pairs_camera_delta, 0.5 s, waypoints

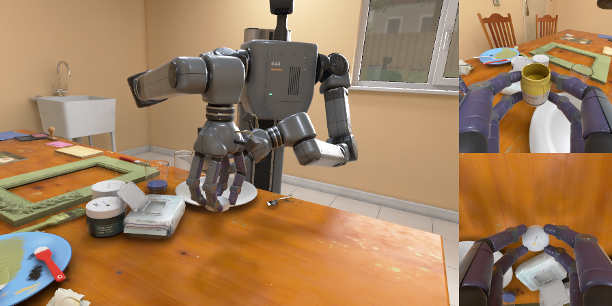R -26 102 664, -4 96 27, -59 19 -78, 29, tips 22 -24 176, 22 24 175, -22 25 175, -22 -24 175. L -59 22 816, -94 33 -5, -14 -26 96, 43, tips 23 31 175, 22 -31 175, -22 -31 175, -22 32 175. Camera 1147, 4 -97 -26

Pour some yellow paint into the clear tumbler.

R: position x=-2 y=+81 z=+16 rotation rx=-1.6 ry=+25.4 rz=+6.9 grip=-15 thumb thumb_x=-2 thumb_y=+15 thumb_z=-5 index index_x=+5 index_y=-21 index_z=-8 middle middle_x=+5 middle_y=-21 middle_z=-8 ring ring_x=+4 ring_y=+21 ring_z=-8 | L: position x=+0 y=+0 z=+0 grip=-15 thumb thumb_x=-1 thumb_y=-25 thumb_z=-10 index index_x=+2 index_y=+35 index_z=-13 middle middle_x=+2 middle_y=+36 middle_z=-14 ring ring_x=+2 ring_y=-40 ring_z=-18
